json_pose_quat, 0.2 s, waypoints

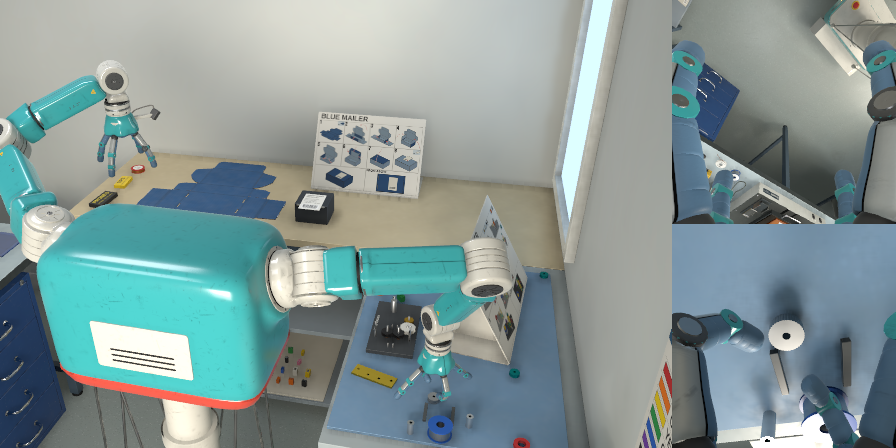R 255 -507 44, -1 1 -100, -82 -57 0, 41, tips 0 -27 111, 96 0 109, 0 27 111, -96 0 108. L 416 308 487, 0 0 -100, 0 -100 0, 126, tips 0 73 123, 73 0 123, 0 -73 123, -73 0 123. Base. Camera -959 -560 1175, 85 20 -49, 23 -97 0
{"right": {"position": [0.255, -0.507, 0.044], "rotation": [0.002, -0.885, 0.465, 0.004], "gripper": 0.041, "thumb": [0.000, -0.027, 0.111], "index": [0.096, 0.000, 0.109], "middle": [0.000, 0.027, 0.111], "ring": [-0.096, 0.000, 0.108]}, "left": {"position": [0.416, 0.308, 0.487], "rotation": [0.001, 1.000, -0.001, -0.001], "gripper": 0.126, "thumb": [0.000, 0.073, 0.123], "index": [0.073, 0.000, 0.123], "middle": [0.000, -0.073, 0.123], "ring": [-0.073, 0.000, 0.123]}, "base": [0.000, 0.000, 0.000]}

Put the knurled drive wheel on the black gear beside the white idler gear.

{"right": {"position": [0.257, -0.508, 0.026], "rotation": [0.002, -0.886, 0.465, 0.004], "gripper": 0.035, "thumb": [0.000, -0.024, 0.111], "index": [0.097, 0.000, 0.108], "middle": [0.000, 0.024, 0.110], "ring": [-0.096, 0.000, 0.109]}, "left": {"position": [0.416, 0.308, 0.486]}}
